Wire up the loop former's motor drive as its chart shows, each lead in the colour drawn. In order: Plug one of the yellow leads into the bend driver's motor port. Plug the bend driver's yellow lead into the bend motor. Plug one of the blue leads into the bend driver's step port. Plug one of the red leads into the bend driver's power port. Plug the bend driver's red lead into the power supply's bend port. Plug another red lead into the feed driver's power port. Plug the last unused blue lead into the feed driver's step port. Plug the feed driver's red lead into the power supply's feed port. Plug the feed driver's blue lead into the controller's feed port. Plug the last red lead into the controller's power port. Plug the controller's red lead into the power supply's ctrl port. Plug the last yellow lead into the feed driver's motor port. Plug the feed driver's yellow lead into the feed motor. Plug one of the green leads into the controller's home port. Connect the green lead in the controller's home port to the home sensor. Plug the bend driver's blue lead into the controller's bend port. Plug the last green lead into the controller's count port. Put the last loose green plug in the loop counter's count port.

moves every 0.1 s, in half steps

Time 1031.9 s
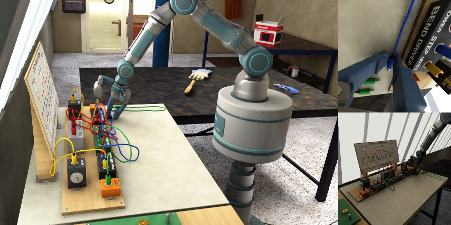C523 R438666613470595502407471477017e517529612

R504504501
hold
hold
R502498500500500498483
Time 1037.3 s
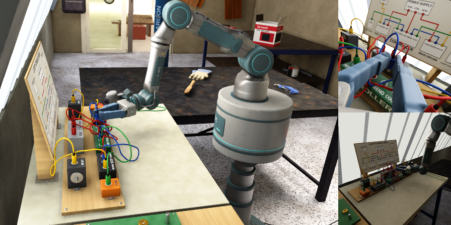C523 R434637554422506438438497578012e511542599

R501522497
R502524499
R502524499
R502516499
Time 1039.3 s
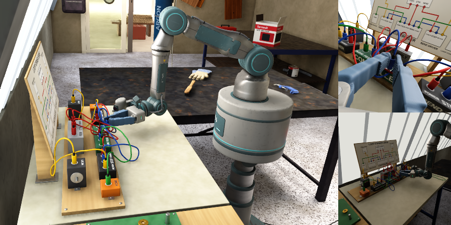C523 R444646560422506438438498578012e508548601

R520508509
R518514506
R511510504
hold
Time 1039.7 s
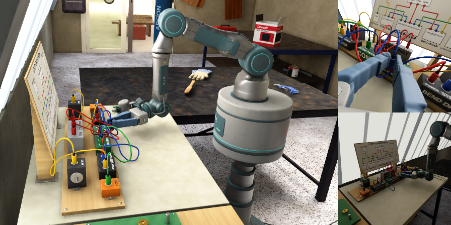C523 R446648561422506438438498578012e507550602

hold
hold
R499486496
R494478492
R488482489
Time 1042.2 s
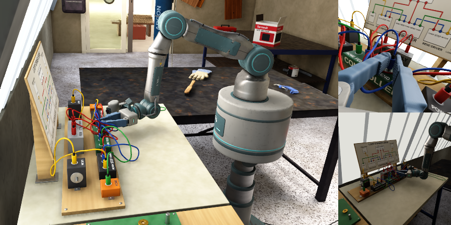C523 R436647556422505438438499578012e507552599

hold
hold
R501508501
R501514501
R501516501
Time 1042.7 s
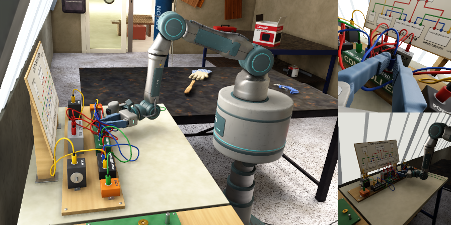C523 R436648556422504438438499578012e506553599

R501518502
R500518500
R500516500
hold
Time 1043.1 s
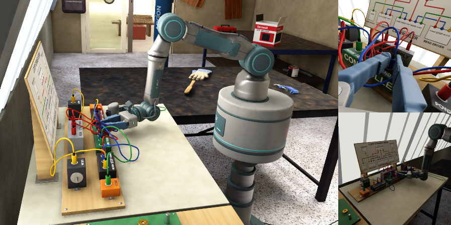C523 R436650556422504438438499578012e506555599

hold
R500506500
R501500501
R501496501
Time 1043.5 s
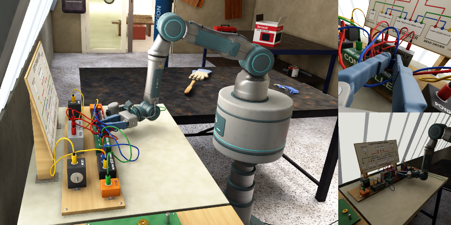C523 R436650556422505438438499578012e506554599

R501494501
R501492501
hold
hold
R501496501499500501510
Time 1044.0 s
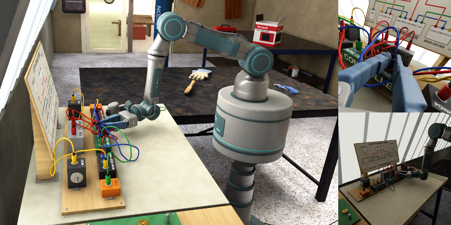C523 R436650556422506438438499578012e506553599

R501498501499500501509
hold
R501500501
hold
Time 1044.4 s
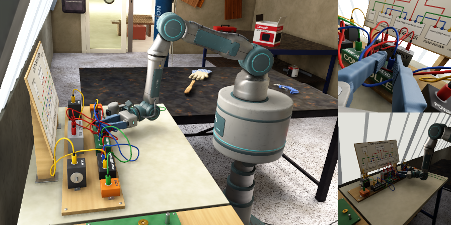C523 R436650556422505438438499578021e506554599

hold
hold
R508496506
R515494513
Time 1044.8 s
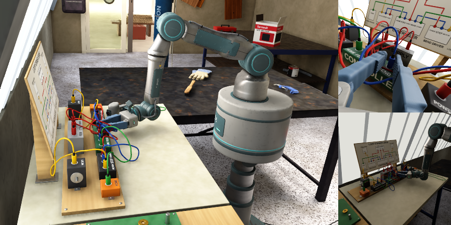C523 R437650557422505438438499578021e506554599

R527488526
R542484540501500499500
R551482557502502493500
R551482568503504489504
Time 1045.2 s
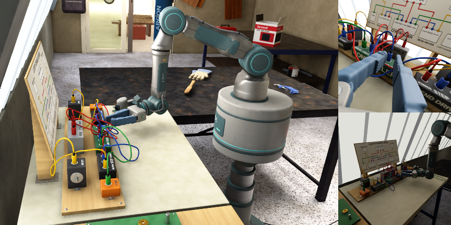C523 R445647567421509439439500579021e507549605

R543486586506506487500
R534488601505510484500
R523492612506514483500
R514494617506518483500
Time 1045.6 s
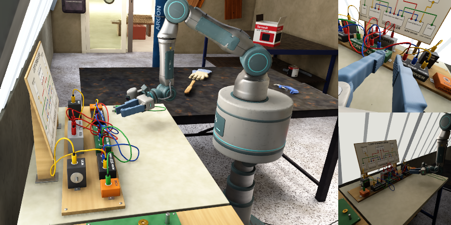C523 R452645589418521447446503584025e512539620

R510494620504520486500
R507496621504520489500
R505500622505520491500
R503500620505518491500
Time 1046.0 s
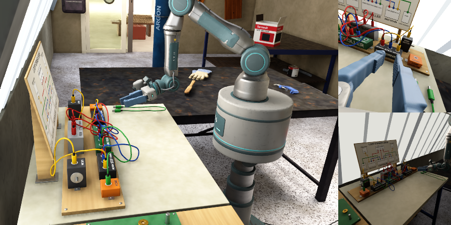C523 R453645616413529460459505591025e518533637

R501502619505518491500
R498506619506518491500
R494514612508516492500
R492520599508512492500
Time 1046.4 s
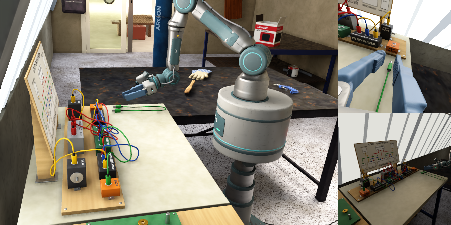C523 R452648641411536471470503595025e524531651

R489528575508508492500
R488532553508506492500
R491526529506504493500
R495514511
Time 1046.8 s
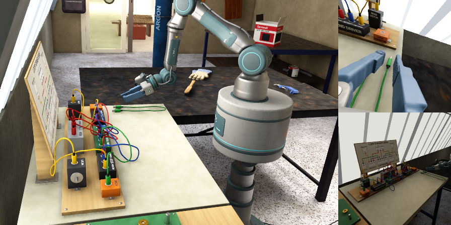C523 R450654652412542476473500596025e525535657

R499504504
hold
R502498499
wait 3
R501496496
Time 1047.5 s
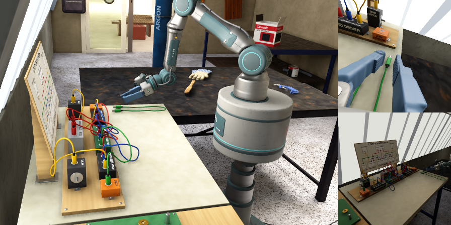C523 R449655652412542476474500597025e524535657

R502496494
hold
hold
hold
R496508499500504500500
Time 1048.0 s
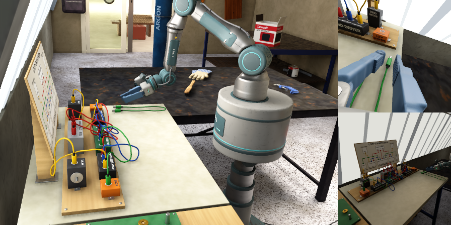C523 R449655652412542476474500597025e524535657

R490520497502506499500
R487526495502506499500
R487522495
R489520495500502500500
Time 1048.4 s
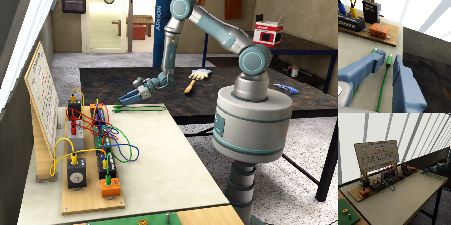C523 R446660651412543480477499597025e521540655

R489516495
R492512492
R496506491
hold
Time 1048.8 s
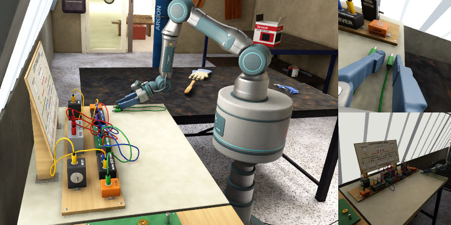C523 R444663650412543480478499598025e519543654

hold
R500500498
R500500498500500502476
hold
hold
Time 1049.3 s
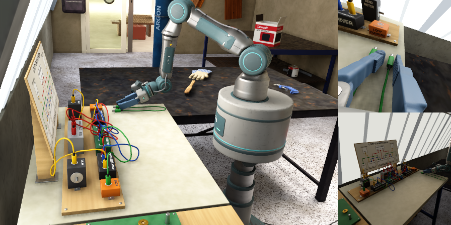C523 R444663650411542480478499598023e518543654

hold
hold
hold
hold
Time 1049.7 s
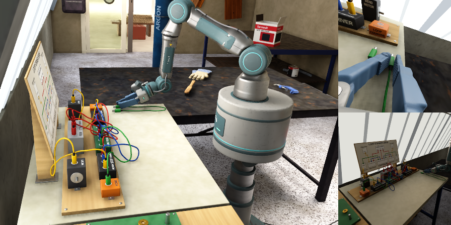C523 R444663650411542480478499598012e518543654

hold
R503494495
R506486491
R512472484504496499500
R518458475508492500500
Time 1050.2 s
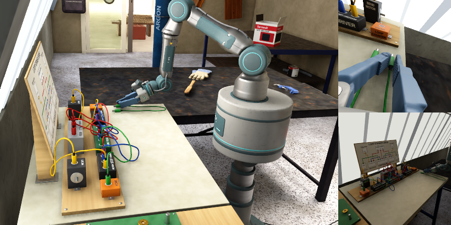C523 R445661648412542480477498597012e519540653

R527452470514480502500
R530450466522468503500
R529450461529458504500
R525452452533450508500
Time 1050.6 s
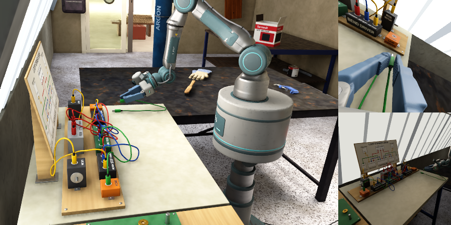C523 R451651641416545469457482589012e525529651

R519456446537446511500
R515458441538444512500
R511458436538444516500
R507460432538444517500
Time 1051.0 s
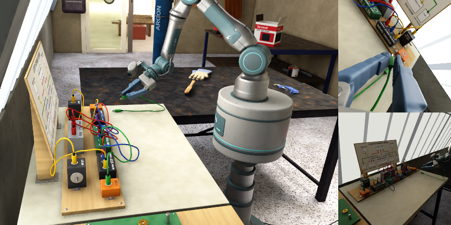C523 R454642628429550451430456556012e530521646

R503464431536444519500
R501466430535444520500
R496466430535444522500
R494470431535446523500
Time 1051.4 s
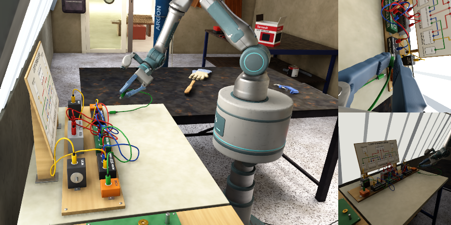C523 R453635613444556439425435509012e532515638

R493472431535448524500
R492474431534448524500
R490474431534446524500
R487478433533446526500
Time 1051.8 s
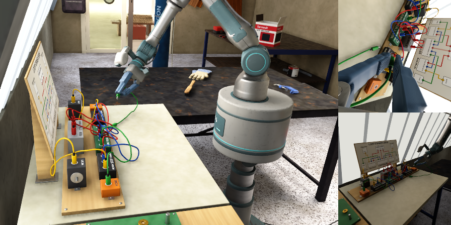C523 R451630598459564435443426463012e533512628

R486480434531448528500
R483482435530448527500
R483484438531448528500
R482488440532448529500
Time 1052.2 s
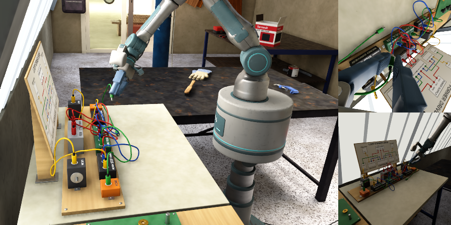C523 R447626584471573438481432429012e533511619

R479490442532450529500
R479494446532450529500
R477498451532450530500
R475502455531448531500
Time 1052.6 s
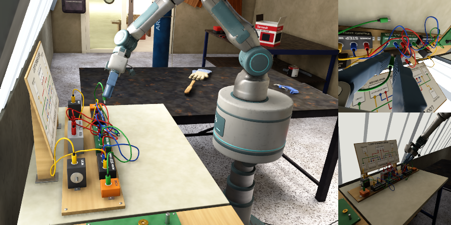C523 R442625572476581447525452416012e531513610

R474508459531448529500
R475512466533450528500
R476518474531454526500
R479528480528458524500
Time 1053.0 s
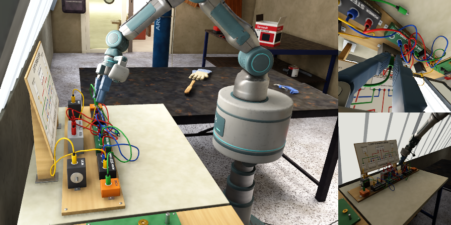C523 R436629565477588458564481425012e528517603

R482534487522470518500
R490536494513480512500
R496526499506490506500
R500514500503496503500
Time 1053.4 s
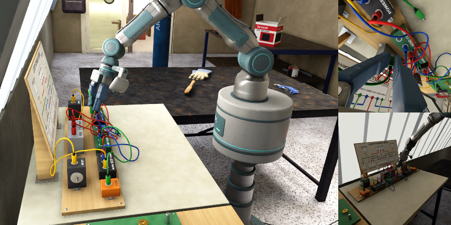C523 R433637563475590465577496436012e524521599

R501504502
hold
hold
hold
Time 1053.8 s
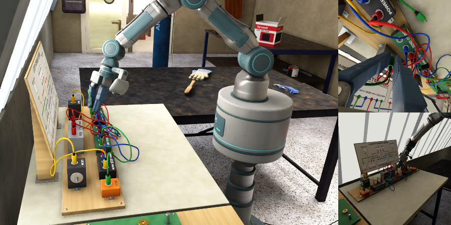C523 R432637563474590465577497436012e524522599

hold
hold
R503496503
hold
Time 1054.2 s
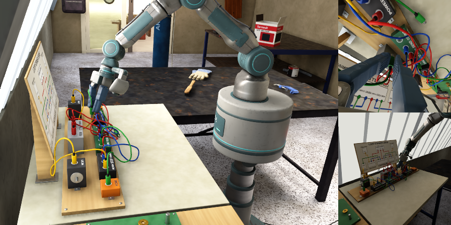C523 R432637563474590465577497436012e524522599

hold
hold
hold
hold
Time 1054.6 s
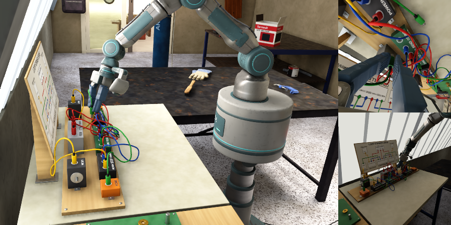C523 R432637563474590465577497436012e524522599

hold
R506508500500508500500
R506520500500514497500
R506524497499518499500
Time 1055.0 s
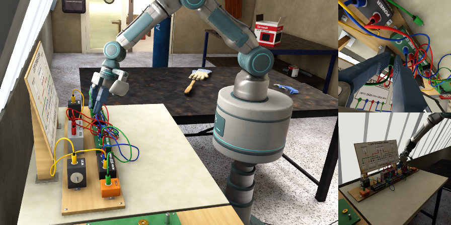C523 R433640563474590466573496432012e524522599

R504524499499516499500
R507522501499510499500
R507520504500504500500
R509520505
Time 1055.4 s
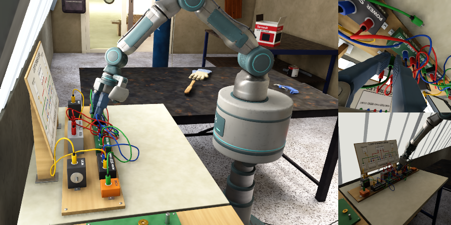C523 R434645563472590468568495426012e523524598

R512518505
R515512508
R520504510
R523498510
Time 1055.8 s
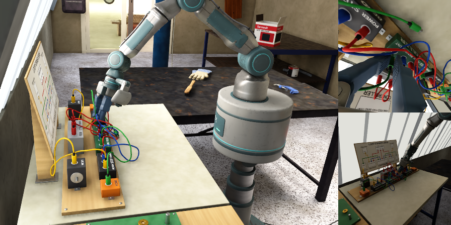C523 R437649564471590468568495426012e523524598

R519496506
R511496502
hold
hold
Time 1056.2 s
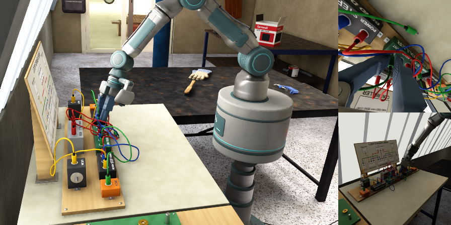C523 R439648565471590468568495426012e524522598

R503498505
R503500508501500501500
R503502505
R501504499
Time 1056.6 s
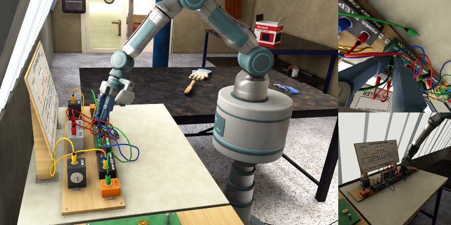C523 R439649565471590469568496426012e524522598

R498506496
R498504496499500501500
R500504500
R501506501
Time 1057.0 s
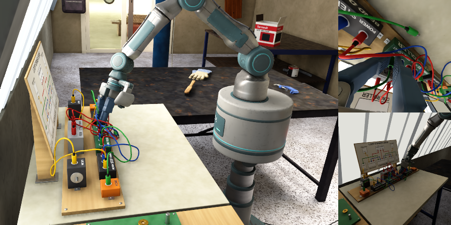C523 R438650565471590468568496426012e523524598

R501506501
hold
hold
R501510501
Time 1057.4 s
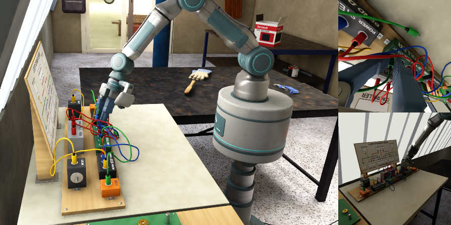C523 R438651565470590468568496427012e522524598

R501516501
R501516501
R503516500
R503518500
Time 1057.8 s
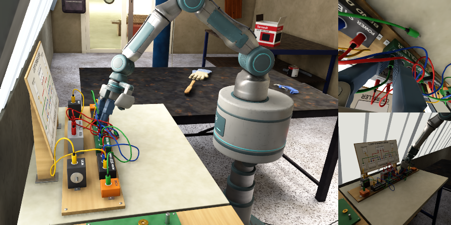C523 R438652565470590468568496426012e522525598

R501518501
hold
hold
R504506501
R504500501
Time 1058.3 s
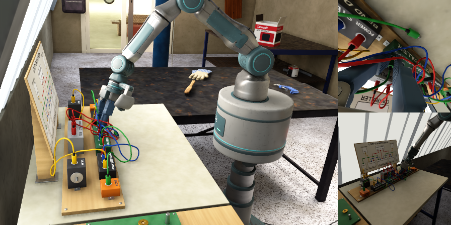C523 R438653565470590468568496427012e521525598

R504498501
R504496501
hold
hold
R501498501500500500510
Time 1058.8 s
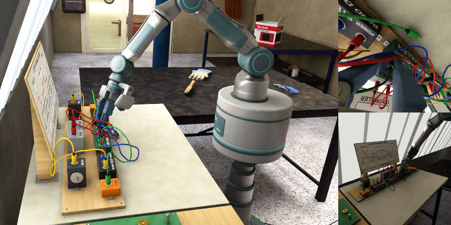C523 R438653565470590468568496426012e522525598

R501500501500500500508
hold
R501500501
hold
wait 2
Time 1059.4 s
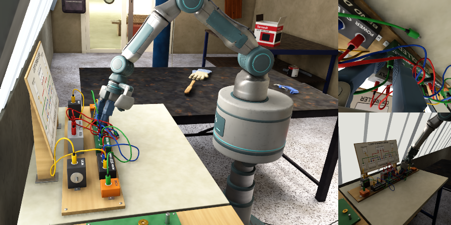C523 R438653565471590468568496427020e521525598

R506490502
R510480504
R516462509500498500500
R519446514503494500500
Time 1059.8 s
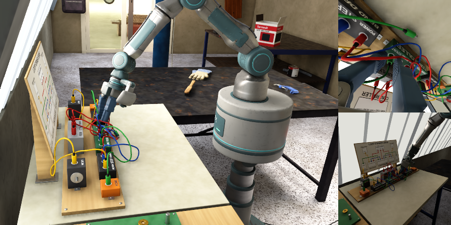C523 R441648566471590468569496427020e524522599

R528436520506484500500
R538440521508474500500
R547456522513462499500
R554474522517450496500
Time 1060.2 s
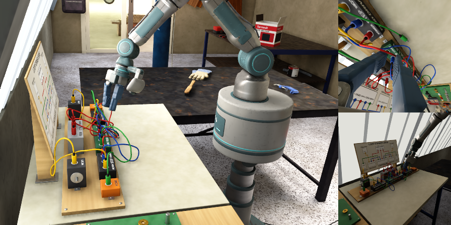C523 R449637570478593469583501445020e532513602

R557494520520440493500
R557512518520436491500
R550526516521436487500
R543536513521436486520
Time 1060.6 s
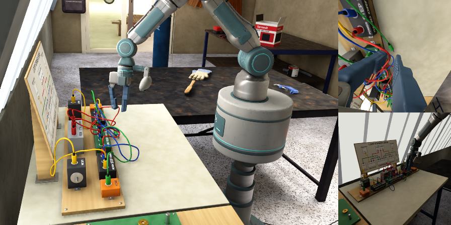C523 R460641574498598478600500490021e531513601

R530548509520438487500
R518554505518444487500
R506554502513454489500
R498548502510464492500
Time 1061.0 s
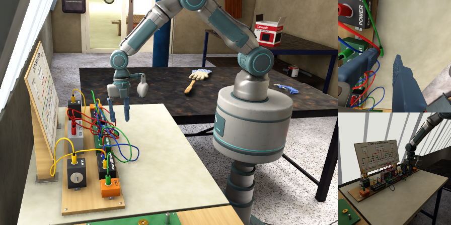C523 R462653575513599492595490529041e524523596

R498534499507478496500
R498518499504488499500
hold
R502500501
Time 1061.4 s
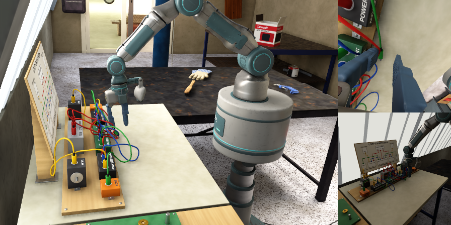C523 R461656575514599496592488536041e520528594

hold
hold
R506488502
R508478501
R510472502
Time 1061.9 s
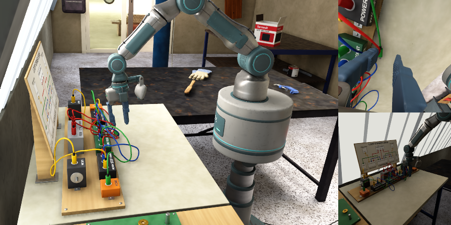C523 R462654575514599496592488536041e522526594

R512472502
R517476506
R523480507
R527482508
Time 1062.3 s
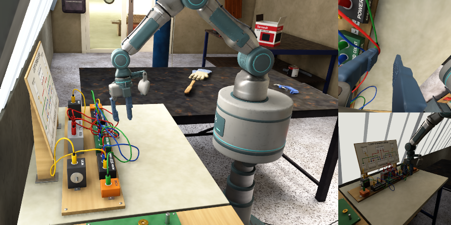C523 R466649576514599496593489536041e525521595

R528484506
R519488505
hold
hold
